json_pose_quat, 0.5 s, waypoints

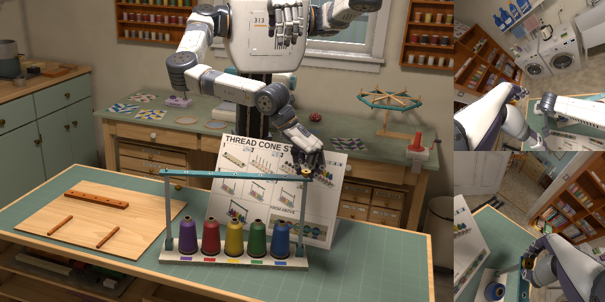R 666 -22 293, 0 0 -100, 56 83 0, 18, tips 14 30 124, 24 62 125, 6 64 125, -10 40 61, -21 39 55. L 557 -97 635, 0 0 -100, -100 0 0, 96, tips 15 12 123, 21 -106 124, 4 -106 125, -13 -107 122, -28 -104 102. Base. Camera 1734 -419 840, -90 15 -40, 16 99 2
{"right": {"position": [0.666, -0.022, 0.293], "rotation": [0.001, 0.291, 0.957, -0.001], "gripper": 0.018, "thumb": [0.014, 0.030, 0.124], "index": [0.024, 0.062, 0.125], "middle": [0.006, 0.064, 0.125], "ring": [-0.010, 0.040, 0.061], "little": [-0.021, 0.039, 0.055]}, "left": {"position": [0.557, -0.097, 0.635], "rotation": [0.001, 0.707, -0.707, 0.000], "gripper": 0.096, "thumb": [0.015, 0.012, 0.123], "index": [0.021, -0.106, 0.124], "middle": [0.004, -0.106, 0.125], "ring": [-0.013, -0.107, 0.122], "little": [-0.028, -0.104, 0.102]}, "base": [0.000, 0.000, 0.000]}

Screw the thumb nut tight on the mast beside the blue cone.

{"right": {"position": [0.666, -0.020, 0.293], "rotation": [0.001, 0.663, 0.748, -0.002], "gripper": 0.003, "thumb": [0.017, 0.046, 0.119], "index": [0.022, 0.054, 0.123], "middle": [0.006, 0.057, 0.122], "ring": [-0.010, 0.041, 0.058], "little": [-0.021, 0.040, 0.052]}, "left": {"position": [0.557, -0.096, 0.635]}}
